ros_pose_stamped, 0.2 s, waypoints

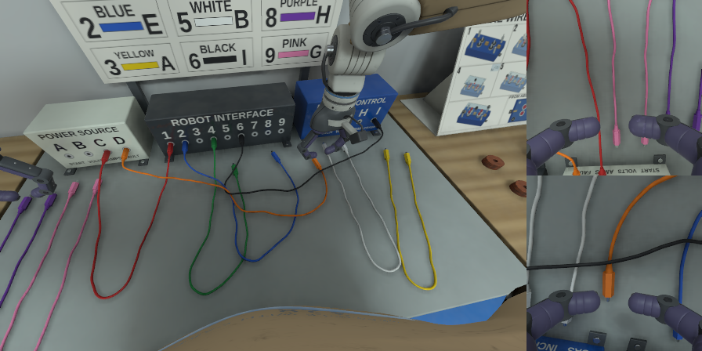R 411 -210 50, 0 -1 -100, -17 99 -1, 22, tips 0 -20 130, 0 19 130. L 345 340 125, 0 0 -100, 0 100 0, 23, tips 0 20 131, 0 -19 131. Base. Camera 108 -12 415, 59 -11 -80, -18 -98 0
right_pose: {position: {x: 0.4114, y: -0.2099, z: 0.0498}, orientation: {x: -0.084, y: 0.996, z: -0.003, w: 0.002}}
right_gripper: {position: 0.0221}
right_thumb: {thumb_x: 0.0000, thumb_y: -0.0196, thumb_z: 0.1301}
right_index: {index_x: 0.0000, index_y: 0.0191, index_z: 0.1304}
left_pose: {position: {x: 0.3449, y: 0.3403, z: 0.1254}, orientation: {x: 0.002, y: 1.000, z: 0.000, w: 0.000}}
left_gripper: {position: 0.0227}
left_thumb: {thumb_x: 0.0000, thumb_y: 0.0201, thumb_z: 0.1305}
left_index: {index_x: 0.0000, index_y: -0.0192, index_z: 0.1312}
base: {forward: 0.0000, left: 0.0000, turn_left: 0.000}

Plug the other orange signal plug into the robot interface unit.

right_pose: {position: {x: 0.4119, y: -0.2106, z: 0.0423}, orientation: {x: -0.084, y: 0.996, z: -0.003, w: 0.002}}
right_gripper: {position: 0.0223}
right_thumb: {thumb_x: 0.0000, thumb_y: -0.0195, thumb_z: 0.1296}
right_index: {index_x: 0.0000, index_y: 0.0192, index_z: 0.1302}
left_pose: {position: {x: 0.3449, y: 0.3402, z: 0.1254}, orientation: {x: 0.002, y: 1.000, z: 0.000, w: 0.000}}
left_thumb: {thumb_x: 0.0000, thumb_y: 0.0207, thumb_z: 0.1305}
left_index: {index_x: 0.0000, index_y: -0.0190, index_z: 0.1311}
base: {forward: 0.0000, left: 0.0002, turn_left: 0.000}
